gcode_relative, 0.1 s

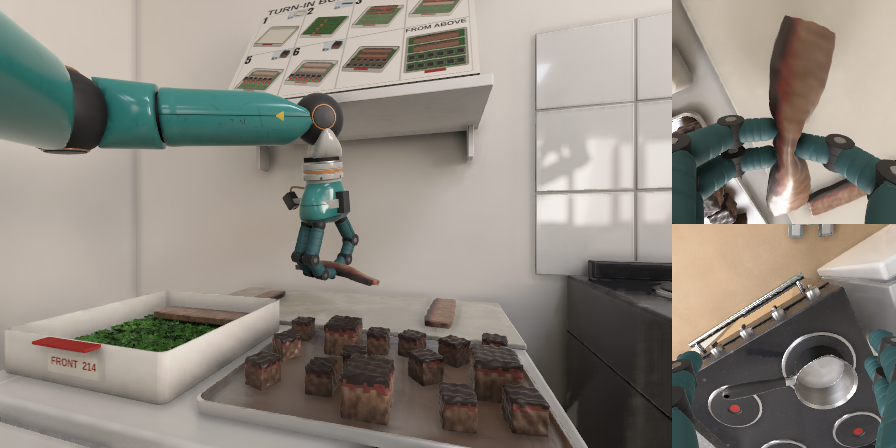R 390 -204 1169, 0 0 -100, 0 100 0, 126, tips 0 -75 146, 12 74 147, -12 74 147. L 520 445 926, 20 10 -98, 97 9 21, 11, tips 0 15 130, 12 -13 131, -12 -13 131. Base. Head 46 0. Camera 162 65 1006, 70 72 0, 72 -70 0

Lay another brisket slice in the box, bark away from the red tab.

T2 G91 G1 X-10.2 Y4.2 Z1.9 A0.5 B1.5 C-7.9 S8.9
